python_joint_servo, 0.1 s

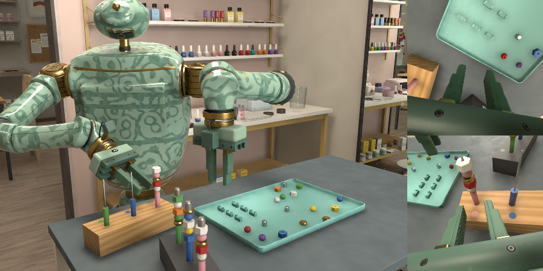R joints 79 14 -79 97 -147 47 13, 545 149 89, 39 78 -50, 90 -44 1, 29. L joints 102 53 -81 89 131 -121 46, 559 329 119, -1 0 -100, 53 85 0, 29. Torso joints 227. Base. Camera 1378 374 410, -97 -9 -23, -9 100 -1
right.servo_j([1.379, 0.246, -1.386, 1.701, -2.572, 0.812, 0.231])
right.gripper.move(0.029)
left.servo_j([1.773, 0.923, -1.416, 1.556, 2.281, -2.118, 0.804])
left.gripper.move(0.029)
torso.move(0.227)
base.move(0.000, 0.000, 0.000)

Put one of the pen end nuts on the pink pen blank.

left.servo_j([1.727, 0.979, -1.420, 1.530, 2.218, -2.052, 0.847])
left.gripper.move(0.023)
